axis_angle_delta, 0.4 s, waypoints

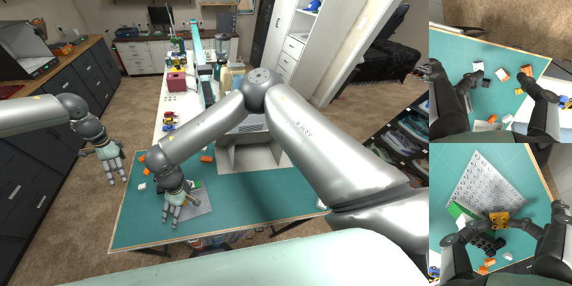R 349 88 93, 0 0 -100, -83 56 -1, 25, tips 0 -23 129, 23 90 139, 0 19 131, -23 90 139. L 544 352 140, 0 0 -100, 99 17 0, 60, tips 0 39 145, 23 -101 131, 0 -38 146, -23 -101 130. Base. Camera 133 -9 694, 64 -10 -76, -15 -99 0

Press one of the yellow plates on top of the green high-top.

right position: 5.7 0.0 2.1; rotation: 0.00 0.01 1.00 33.3; gripper: 1.0; thumb: 0.0 1.0 -0.5; index: 0.0 -0.7 0.4; middle: 0.0 -1.4 -0.6; ring: 0.0 -0.4 0.3
left position: 0.0 0.0 0.0; gripper: 6.0; thumb: 0.0 0.0 0.0; index: 0.0 -0.3 -0.2; middle: 0.0 -0.1 0.0; ring: 0.0 -0.1 -0.1
base: 0.0 0.0 0.0
